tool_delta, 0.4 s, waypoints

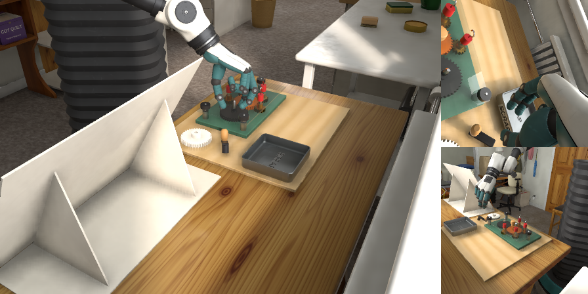R 30 436 832, 1 97 -26, 99 2 11, 29, tips 15 25 125, 23 69 126, 6 69 125, -10 40 65, -21 38 59. Base. Camera 550, 0 56 83, 100 -1 0

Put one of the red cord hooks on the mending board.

R623590469494529475501t500501499i500500500m500500500r500500501l500501501 B500500500
